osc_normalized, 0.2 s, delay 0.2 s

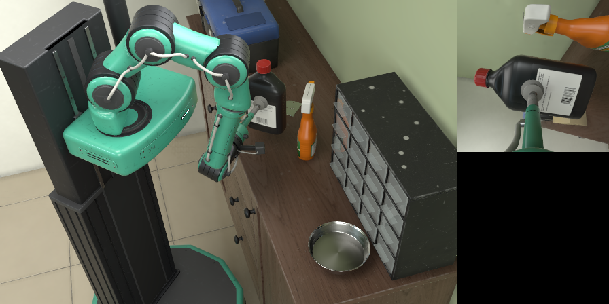R 217 359 185, -6 100 -1, 25 0 -97, 0. Camera 833 -687 1185, -42 58 -70, 85 51 -8

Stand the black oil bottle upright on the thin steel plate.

[0.032, 0.290, 0.014, 0.002, -0.002, -0.084, 1.00]
